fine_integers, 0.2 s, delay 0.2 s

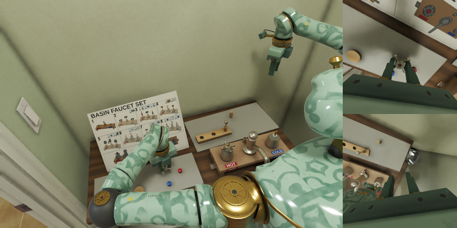R 565 -173 1140, 0 -1 -100, 59 -81 1, 32. L 388 378 902, 0 0 -100, 25 -97 0, 29. Base. Camera -97 381 1675, 71 -9 -70, -23 -97 -10
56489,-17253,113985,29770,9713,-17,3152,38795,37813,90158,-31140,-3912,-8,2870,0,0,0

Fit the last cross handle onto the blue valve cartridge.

56484,-17288,113989,29773,9715,-14,3152,38341,30875,96167,-30944,-5351,71,1883,-1,2,1
